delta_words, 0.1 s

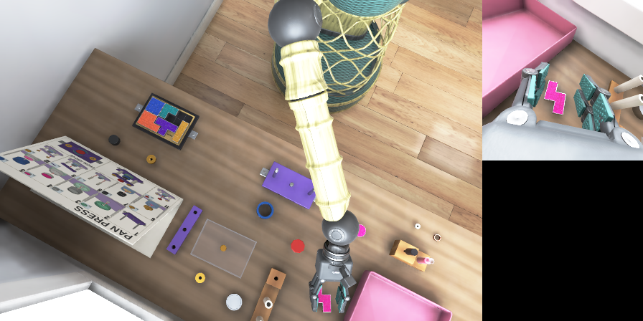R 228 1057 -139, -4 59 -80, -100 -1 5, 57. Camera 1933, 0 98 22, 100 0 0

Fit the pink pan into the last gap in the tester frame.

R right 3 down 9 near 4 ccw 1 tipright 1
